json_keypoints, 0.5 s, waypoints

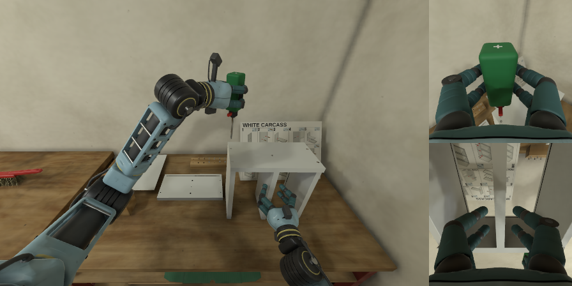R 557 -42 184, 95 30 0, -30 95 0, 39, tips 19 -28 131, 19 28 131, -19 28 131, -19 -28 131. L 623 124 487, 91 -36 -18, -37 -93 -3, 34, tips 20 22 129, 19 -28 131, -19 -27 130, -19 23 130. Base. Head 18 33. Camera 139 29 629, 79 26 -55, 32 -95 0
{"right": {"points": [442.5, -78.7, 183.9, 565.9, -70.5, 184.1, 547.8, -13.9, 184.1], "thumb": [18.5, -27.9, 130.8], "index": [18.6, 27.8, 130.8], "middle": [-18.6, 27.6, 130.8], "ring": [-18.6, -27.9, 130.8]}, "left": {"points": [513.2, 167.0, 508.8, 612.8, 98.3, 486.0, 633.1, 148.7, 487.8], "thumb": [19.6, 22.2, 128.7], "index": [18.6, -28.4, 130.9], "middle": [-18.6, -27.1, 130.4], "ring": [-18.6, 23.4, 129.6]}, "base": [0.0, 0.0, 0.000], "head": [0.322, 0.579]}

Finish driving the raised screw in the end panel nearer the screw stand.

{"right": {"points": [510.0, -56.6, 184.0, 633.5, -48.5, 184.0, 615.2, 8.5, 184.0], "thumb": [18.5, -27.8, 131.0], "index": [18.6, 27.1, 130.7], "middle": [-18.6, 27.8, 130.6], "ring": [-18.6, -28.0, 130.9]}, "left": {"points": [512.8, 167.1, 509.4, 615.1, 105.3, 486.9, 629.9, 141.9, 488.2], "thumb": [18.7, -16.8, 104.9], "index": [16.6, 29.8, 84.4], "middle": [-18.6, 30.3, 82.7], "ring": [-19.6, -29.1, 85.3]}, "base": [0.2, 0.1, 0.000]}
